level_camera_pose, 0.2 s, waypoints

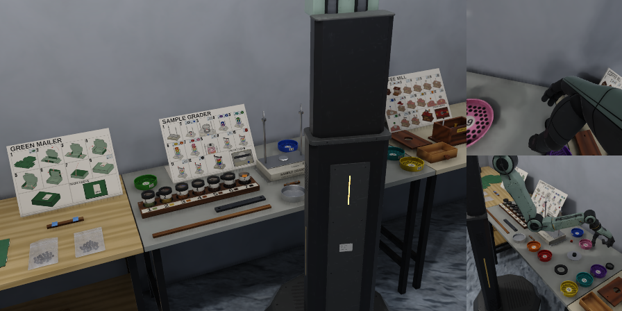R 527 835 2117, -1 100 0, 22 0 98, 81, tips 19 5 148, 31 106 150, 8 106 149, -13 48 79. Base. Camera 957, -3 42 91, 100 6 0
R632709779499600500522500598081t500500500i500500500m500500500r500500500 B500500500

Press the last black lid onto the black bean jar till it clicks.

R644713783500600501525499597082r500499500
